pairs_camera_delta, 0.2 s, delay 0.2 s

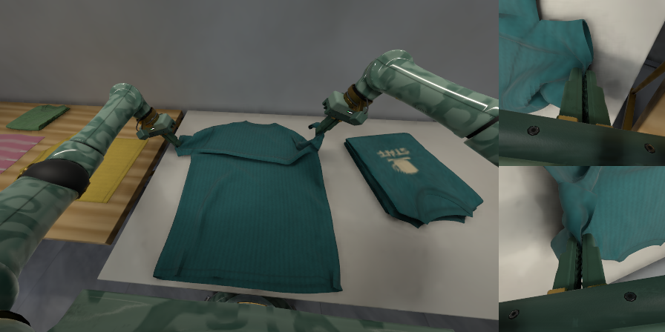R 236 -119 549, -35 45 82, -93 -24 -27, 4. L -289 -91 662, 37 53 76, -93 13 36, 3. Base. Camera 489, 0 -62 -78

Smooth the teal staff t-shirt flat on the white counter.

R: position x=+44 y=+14 z=+18 rotation rx=-0.5 ry=-5.0 rz=+2.8 grip=-1 | L: position x=+0 y=-3 z=+2 grip=-3 | base forward=+0 left=+0 turn_left=+0.0
